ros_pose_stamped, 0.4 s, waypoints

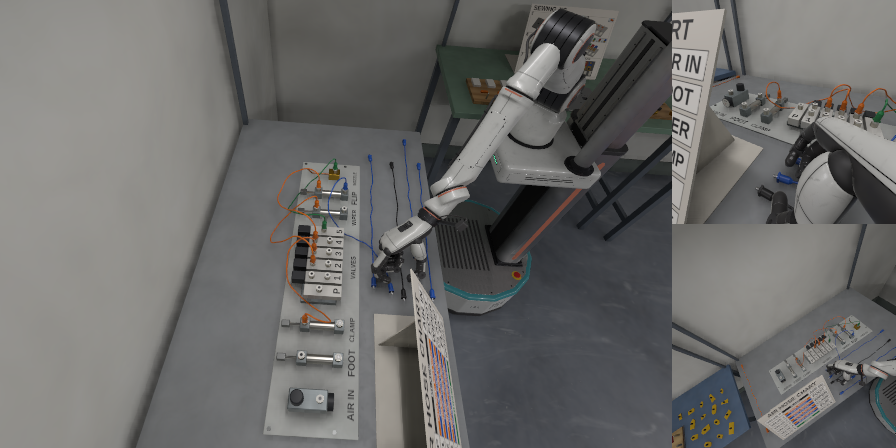R 532 557 33, -8 54 -84, 99 15 0, 26, tips 23 33 154, 24 100 156, 9 62 105, -14 57 94, -31 56 84. Base. Camera 741 1010 903, -2 -60 -80, -100 -5 6
pose: {position: {x: 0.5321, y: 0.5571, z: 0.0332}, orientation: {x: -0.623, y: -0.729, z: -0.185, w: 0.215}}
gripper: {position: 0.0264}
thumb: {thumb_x: 0.0231, thumb_y: 0.0333, thumb_z: 0.1543}
index: {index_x: 0.0236, index_y: 0.0996, index_z: 0.1562}
middle: {middle_x: 0.0089, middle_y: 0.0623, middle_z: 0.1054}
ring: {ring_x: -0.0142, ring_y: 0.0571, ring_z: 0.0935}
little: {little_x: -0.0308, little_y: 0.0559, little_z: 0.0842}
base: {forward: 0.0000, left: 0.0000, turn_left: 0.000}

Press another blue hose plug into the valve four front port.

pose: {position: {x: 0.5471, y: 0.5602, z: 0.0161}, orientation: {x: -0.627, y: -0.726, z: -0.186, w: 0.213}}
gripper: {position: 0.0168}
thumb: {thumb_x: 0.0241, thumb_y: 0.0393, thumb_z: 0.1543}
index: {index_x: 0.0246, index_y: 0.0904, index_z: 0.1562}
middle: {middle_x: 0.0089, middle_y: 0.0622, middle_z: 0.1050}
ring: {ring_x: -0.0142, ring_y: 0.0571, ring_z: 0.0936}
little: {little_x: -0.0303, little_y: 0.0561, little_z: 0.0839}
